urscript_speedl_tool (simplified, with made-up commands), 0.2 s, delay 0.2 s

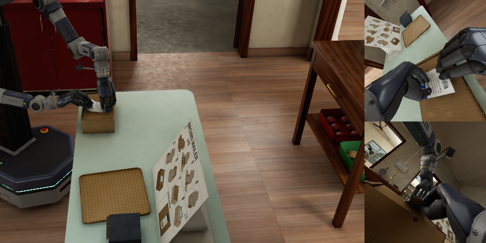R -387 1208 1705, 89 46 -7, 46 -89 5, 0, tips 15 41 123, 21 53 125, 4 51 126, -12 47 121, -28 49 109. L -324 1218 1717, -2 99 13, -28 -13 95, 14, tips 15 -32 125, 21 -60 125, 4 -62 125, -13 -63 122, -27 -65 109. Base. Camera 2054, 2 60 80, 100 -4 0

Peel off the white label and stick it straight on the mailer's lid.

right: speedl(in_tool([-0.002, 0.009, -0.001, 0.00, 0.00, 0.00]), a=5)
right: rq_move(251)
right: set_thumb([-0.003, -0.018, 0.000])
right: set_index([0.001, 0.021, 0.000])
right: set_middle([0.000, 0.020, 0.000])
right: set_ring([0.000, 0.015, 0.000])
right: set_little([-0.001, 0.011, 0.000])
left: speedl(in_tool([0.000, 0.000, 0.000, 0.00, 0.00, 0.00]), a=5)
left: rq_move(185)
left: set_thumb([0.000, 0.000, 0.000])
left: set_index([-0.004, -0.007, 0.005])
left: set_middle([0.000, 0.000, 0.000])
left: set_ring([0.000, 0.000, 0.000])
left: set_little([0.000, 0.000, 0.000])
set_base([0.000, 0.000, 0.00])
